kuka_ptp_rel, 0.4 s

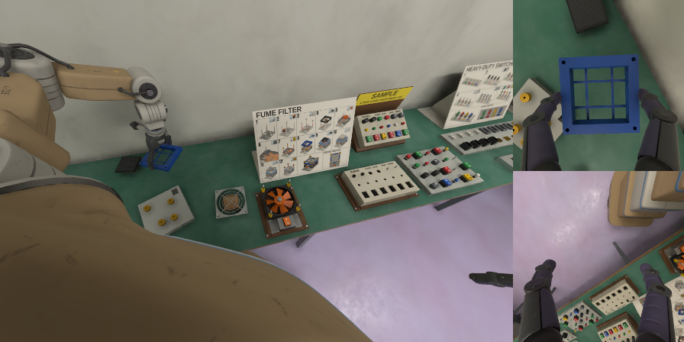R joints 147 60 -130 135 -79 26 69, 270 -364 312, 0 0 -100, 0 100 0, 126, tips 0 -74 146, 0 74 147. L joints 92 69 -116 91 -78 -16 -52, 293 587 120, -9 33 -94, 97 25 0, 114, tips 0 67 147, 0 -63 147. Torso joints 591. Base. Head 28 55. Camera 79 34 649, 50 27 -82, 47 -88 0

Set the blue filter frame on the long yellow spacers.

L: GRIP(98.7)
SET_base({forward -1.1, left 0.0, turn_left -3.89})
